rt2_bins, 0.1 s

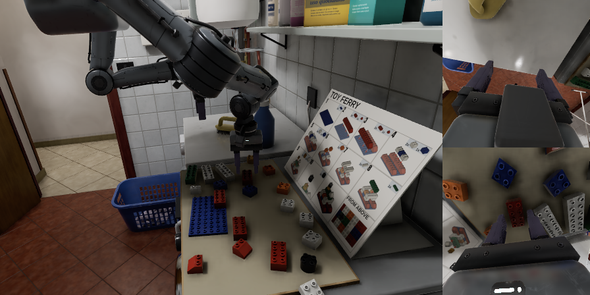R 391 -120 52, 0 0 -100, -97 24 0, 45. L 294 260 137, 0 0 -100, 0 -100 0, 94. Base. Camera 205 -878 474, 13 91 -40, 98 -17 -7

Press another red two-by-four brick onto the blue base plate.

0 128 128 122 128 128 128 133 128 128 128 128 128 128 0 128 128 128
